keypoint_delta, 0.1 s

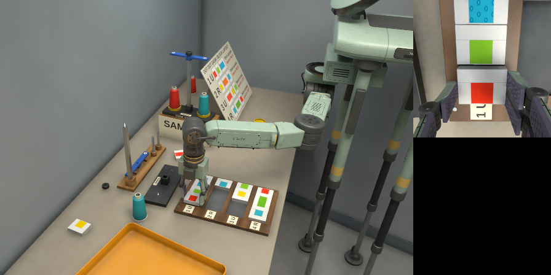R -22 817 926, 0 100 0, 95 0 -31, 54. Base. Camera 859, 1 54 84, 100 -3 0

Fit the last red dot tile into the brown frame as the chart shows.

R499502503510500496492500502 B500500500
